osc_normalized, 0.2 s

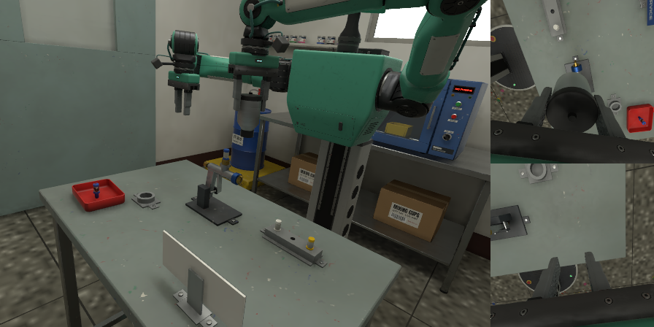R 497 -330 259, 1 0 -100, 0 -100 0, 36. L 535 -3 333, -1 0 -100, 91 -41 -1, 58. Base. Camera 1076 466 436, -72 -61 -34, -67 73 10

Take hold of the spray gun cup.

[-0.005, -0.043, -0.001, 0.009, 0.000, -0.001, 0.34, 0.031, -0.230, -0.081, 0.000, 0.000, 0.000, 0.12, 0.000, 0.000, 0.000]
